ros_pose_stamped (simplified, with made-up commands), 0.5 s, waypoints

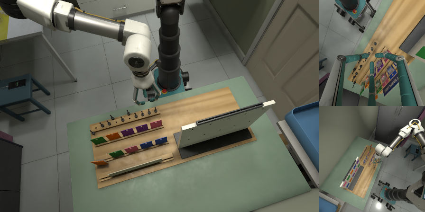R 452 -176 166, 0 0 -100, 99 17 0, 24, tips 0 -18 200, 16 9 199, -16 9 200. Base. Camera 851 -149 889, -44 3 -90, 13 99 -4
pose: {position: {x: 0.4524, y: -0.1760, z: 0.1663}, orientation: {x: 0.645, y: 0.764, z: -0.002, w: 0.001}}
gripper: {position: 0.0240}
thumb: {thumb_x: 0.0000, thumb_y: -0.0185, thumb_z: 0.1996}
index: {index_x: 0.0157, index_y: 0.0090, index_z: 0.1994}
middle: {middle_x: -0.0161, middle_y: 0.0095, middle_z: 0.1998}
base: {forward: 0.0000, left: 0.0000, turn_left: 0.000}

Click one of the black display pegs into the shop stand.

pose: {position: {x: 0.4521, y: -0.1407, z: 0.1113}, orientation: {x: 0.596, y: 0.803, z: 0.000, w: -0.001}}
gripper: {position: 0.0243}
thumb: {thumb_x: 0.0000, thumb_y: -0.0184, thumb_z: 0.1998}
index: {index_x: 0.0162, index_y: 0.0098, index_z: 0.1999}
middle: {middle_x: -0.0162, middle_y: 0.0098, middle_z: 0.1999}
base: {forward: -0.0001, left: -0.0005, turn_left: 0.000}
